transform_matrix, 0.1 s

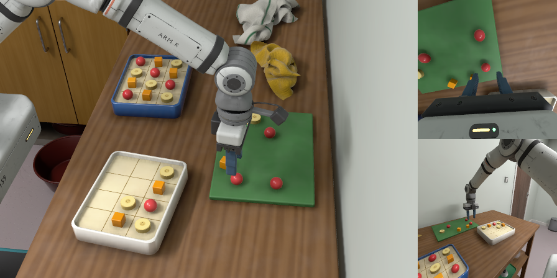R 681 1 78, -1 0 -100, -13 -99 0, 41. Base. Camera 756 -776 840, -12 74 -67, 99 13 -3
matrix: 0.991 -0.131 -0.014 0.681 -0.131 -0.991 -0.001 0.001 -0.014 0.002 -1.000 0.078; gripper: 0.041
base: 0.000 0.000 0.000

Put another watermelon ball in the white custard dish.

matrix: 0.991 -0.131 -0.008 0.686 -0.131 -0.991 0.001 0.003 -0.008 0.000 -1.000 0.071
